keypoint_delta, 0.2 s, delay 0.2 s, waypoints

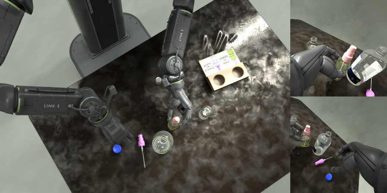R -70 1116 158, 12 99 2, 65 -6 -76, 34, tips 12 16 104, 20 62 105, 5 62 105, -9 34 55, -18 33 50. L 110 1216 212, -36 47 -80, -92 -6 38, 29, tips 11 -15 104, 19 -57 105, 4 -56 105, -9 -36 47, -18 -35 43. Base. Camera 1287, 0 97 24, 100 0 0

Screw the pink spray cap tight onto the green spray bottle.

R514515511483503475501497481t500500500i500500500m500500500r500500499l500500499 L497512500520506494492502506t504468490i499515495m500516493r500501500l500500500 B500501500
